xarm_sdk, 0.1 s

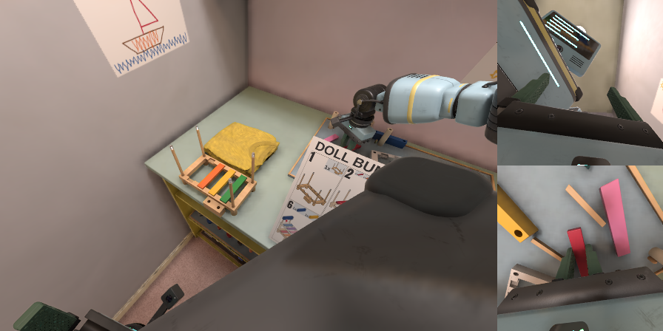R 436 -617 21, -1 -1 -100, 99 -15 -1, 21. L 225 92 306, 0 -20 98, 77 63 13, 110. Base. Head -30 50. Camera 161 -39 550, 56 -32 -76, -50 -87 0
right.set_servo_cartesian([436.2, -617.1, 21.1, -179.7, 0.5, 81.4])
right.set_gripper_position(163)
left.set_servo_cartesian([224.7, 91.9, 305.6, 7.6, 8.6, -49.4])
left.set_gripper_position(850)
base.move(0.0, 0.0, 0.0)
head.move(-30.1, 49.9)

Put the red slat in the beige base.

right.set_servo_cartesian([436.7, -616.3, 33.1, -179.7, 0.6, 81.3])
right.set_gripper_position(1)
left.set_servo_cartesian([224.8, 92.2, 305.8, 7.6, 8.6, -49.4])
base.move(0.0, 0.1, 0.0)
